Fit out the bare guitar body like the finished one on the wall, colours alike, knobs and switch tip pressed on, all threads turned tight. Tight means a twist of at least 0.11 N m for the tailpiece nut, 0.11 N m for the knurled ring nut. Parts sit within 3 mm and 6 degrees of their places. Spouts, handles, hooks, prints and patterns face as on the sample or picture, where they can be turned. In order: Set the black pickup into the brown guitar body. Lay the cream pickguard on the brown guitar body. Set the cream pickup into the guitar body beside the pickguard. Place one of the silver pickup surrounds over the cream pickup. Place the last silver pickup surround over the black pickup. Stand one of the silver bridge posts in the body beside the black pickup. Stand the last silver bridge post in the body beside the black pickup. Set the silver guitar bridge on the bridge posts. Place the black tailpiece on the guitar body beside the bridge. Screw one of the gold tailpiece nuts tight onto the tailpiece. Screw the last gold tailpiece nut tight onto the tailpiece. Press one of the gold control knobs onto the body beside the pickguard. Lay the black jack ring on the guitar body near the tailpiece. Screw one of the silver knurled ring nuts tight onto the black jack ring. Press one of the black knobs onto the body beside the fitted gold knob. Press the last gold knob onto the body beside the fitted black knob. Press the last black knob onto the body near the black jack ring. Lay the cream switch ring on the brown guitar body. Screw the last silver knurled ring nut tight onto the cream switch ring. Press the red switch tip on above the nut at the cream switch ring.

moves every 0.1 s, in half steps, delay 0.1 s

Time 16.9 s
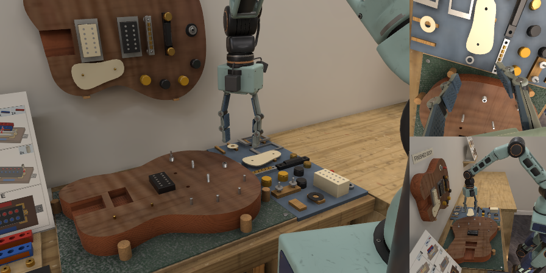C521 R523578449500600499582500443070e533461374

R552554537502564499500
R529550521502548499500
R508536509500526500500
R501520502
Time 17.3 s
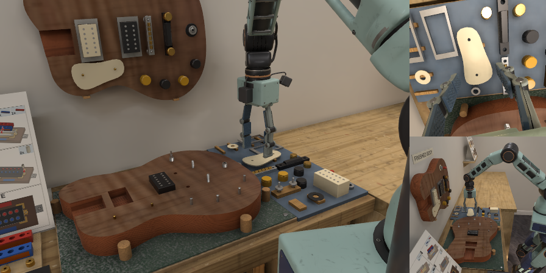C521 R533589456500600499554499416070e533469383

R500506500502502499500
hold
hold
R500510500
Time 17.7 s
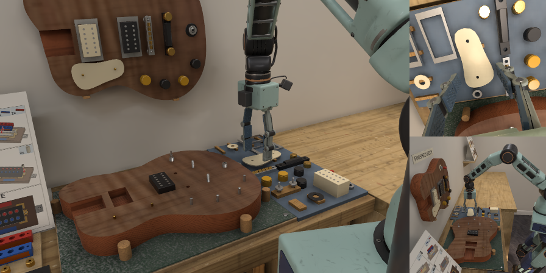C521 R533590456500600500552500415070e532471384

R500520500
R499522498
R500518500
R500510500
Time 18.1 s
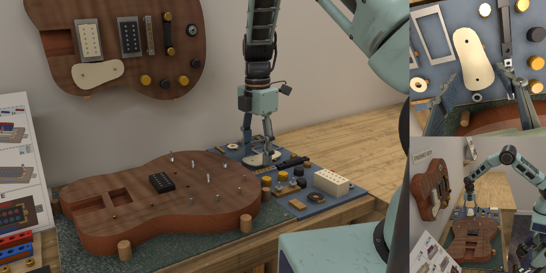C521 R533594456501600500552499415070e532472385

hold
hold
R500500500500500500484
R500500500
hold
